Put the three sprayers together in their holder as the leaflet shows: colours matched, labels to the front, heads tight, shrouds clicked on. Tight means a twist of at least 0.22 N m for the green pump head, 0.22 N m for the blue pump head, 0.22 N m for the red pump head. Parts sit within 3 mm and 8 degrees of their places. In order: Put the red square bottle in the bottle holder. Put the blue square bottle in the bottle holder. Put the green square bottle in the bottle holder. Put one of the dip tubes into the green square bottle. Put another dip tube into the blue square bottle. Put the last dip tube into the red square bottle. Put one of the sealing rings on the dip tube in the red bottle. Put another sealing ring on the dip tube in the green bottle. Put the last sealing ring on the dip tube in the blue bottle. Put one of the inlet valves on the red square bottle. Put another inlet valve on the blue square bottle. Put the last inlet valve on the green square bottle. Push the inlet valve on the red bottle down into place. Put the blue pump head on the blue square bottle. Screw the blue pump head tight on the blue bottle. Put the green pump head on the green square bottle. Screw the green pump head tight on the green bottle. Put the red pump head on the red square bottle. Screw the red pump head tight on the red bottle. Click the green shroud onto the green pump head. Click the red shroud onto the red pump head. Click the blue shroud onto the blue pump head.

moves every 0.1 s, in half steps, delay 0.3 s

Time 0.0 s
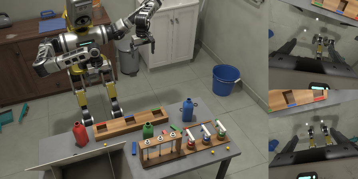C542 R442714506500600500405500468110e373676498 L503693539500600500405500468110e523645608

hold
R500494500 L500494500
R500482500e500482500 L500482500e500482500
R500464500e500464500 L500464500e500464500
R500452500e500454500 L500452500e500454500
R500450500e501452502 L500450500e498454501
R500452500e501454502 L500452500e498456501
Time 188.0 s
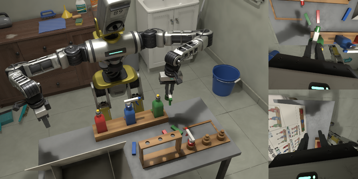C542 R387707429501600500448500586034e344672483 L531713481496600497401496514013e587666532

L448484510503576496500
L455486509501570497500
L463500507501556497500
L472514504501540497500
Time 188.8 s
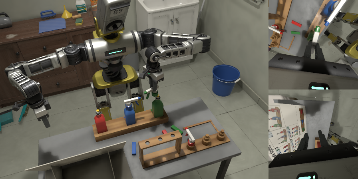C542 R387708429501600500448500586034e344672484 L514711484500600500445500583013e579664514

hold
hold
hold
hold
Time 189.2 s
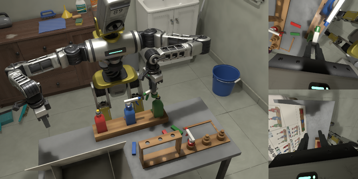C542 R387707429501600500448500586034e344672484 L514713484500600500446500584013e579665514

hold
L512500505501500502500
L523502513
L525510516499500503500
L521516513501500502500
L513520507
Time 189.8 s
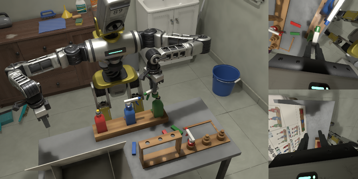C542 R387708429501600500448500586034e344672484 L517713485499600501446499584013e581666517

L505520502
L500512500
hold
hold
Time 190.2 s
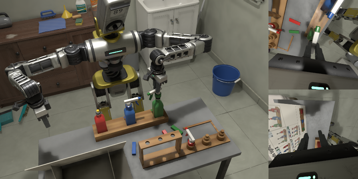C542 R387708429501600500448500586034e344672484 L520718487498600501446498584013e583668521

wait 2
L500502500
L500506500
L500510500
L500510500
L500508500
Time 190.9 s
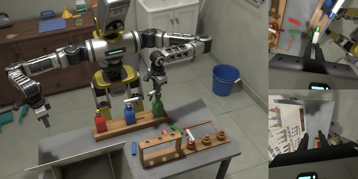C542 R387707429501600500448500586034e344672484 L520718487498600501446498584013e583669521

L499508503
L501510502
L500512500
L500512500
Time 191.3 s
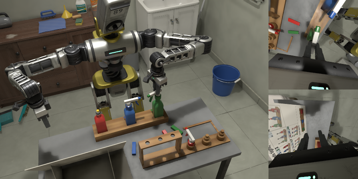C542 R387707429501600500448500586034e344672484 L520720487498600501446498584013e583670521

L500510500
L500506500498500501500
hold
L500502500
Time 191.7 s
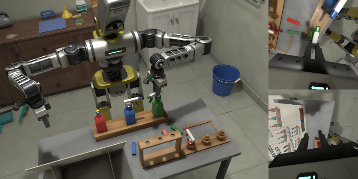C542 R387707429501600500448500586034e344672484 L520723487498600501446498584013e584671522

hold
hold
L498504501500522500500
L499504503500546500500
L498504505500560500500
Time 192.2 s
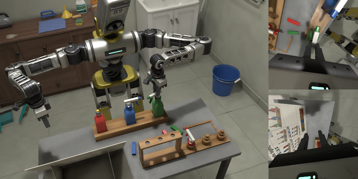C542 R387707429501600500448500586034e344672484 L520723487498600501446499584013e584671522

L498504505500564500500
L500504504500558500500e501496502
L500504504501546502540
L501504502501528502540
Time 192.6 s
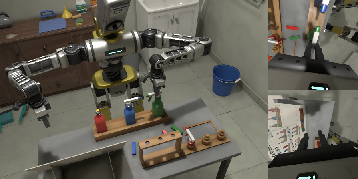C542 R387707429501600500448500586034e344672484 L519723488499600501481499598013e584672521

L500504500500512500540
L500504500500502500540
L500504500500500500540
L500502500500500500529
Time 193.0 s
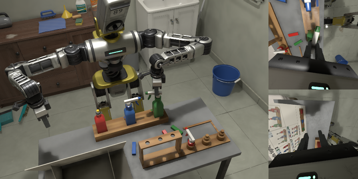C542 R387707429501600500448500586034e344673483 L519723489499600501503499600015e584671522

hold
hold
hold
hold
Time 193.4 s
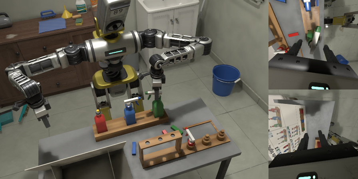C542 R387707429501600500448500586034e344673483 L519724489499600502503499600074e584671521

L500480500
L503464496500496500500
L512468480500474500500
L523482462500448500500
L532492446499430498500
L534500438501420497500
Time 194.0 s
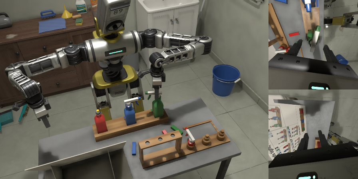C542 R387707429501600500448500586034e344673483 L520719488499600501500499600074e583669522

L527508442501422497500
L513514454499434498500e494498485
L486522483497460499500
L458528511497484499500
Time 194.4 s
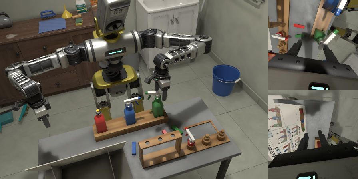C542 R387707429501600500448500586034e344673483 L526718476499600501450498586074e583669520

L458522535
L470508544
L488500552
L501500556
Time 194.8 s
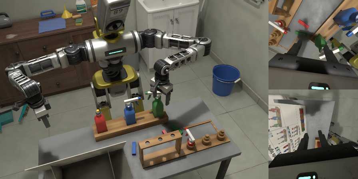C542 R387707429501600500448500586034e344673483 L522723474500600500430500571074e581670516

L517502552
L532500546
L545500532
L552502519
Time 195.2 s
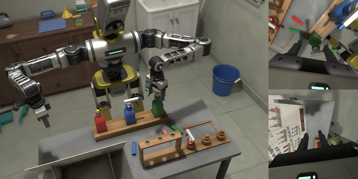C542 R387708429501600500448500586034e344673483 L520723485500600499430501571074e584671522

L554500502
L552500487
L545500470
L539500458
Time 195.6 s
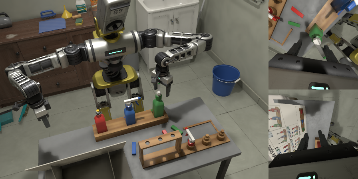C542 R387707429501600500448500586034e344673484 L530723491499600500430500571075e588672535

L522500449e495496475
Re498496501 L508500443e490492457
L490500444
L476502452500500500500
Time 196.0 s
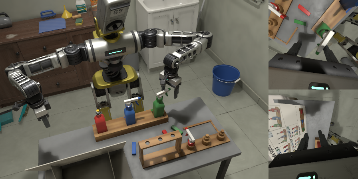C542 R387707429501600500448500586034e344672484 L539723484499600500430499571075e588672536

L463502461
L453500473
L446500489
L444500506
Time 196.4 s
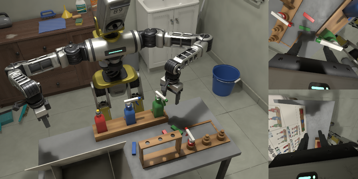C542 R387708429501600500448500586034e344672484 L536724474500600501430499571075e585671524

L448500522
L457500533
Re500502500 L470500544e501494502
L484500550e505492513
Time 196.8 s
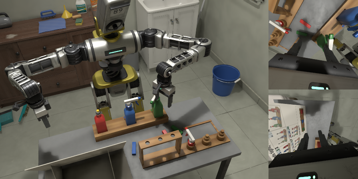C542 R387707429501600500448500586034e344672484 L524724472500600500430500571074e581671516

L500500555
L515500556
L531500547
L537502534
